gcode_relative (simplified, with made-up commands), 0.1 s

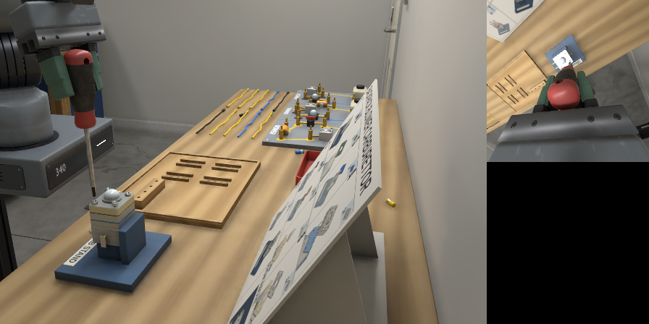R 376 -280 1091, 28 -14 -95, -46 -89 0, 33. Base. Camera 707 -832 1221, -18 92 -36, 98 20 1

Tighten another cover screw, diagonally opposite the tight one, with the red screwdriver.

G91 G1 X-0.4 Y-2.3 Z0.0 A0.2 B0.0 C11.2 S0.0
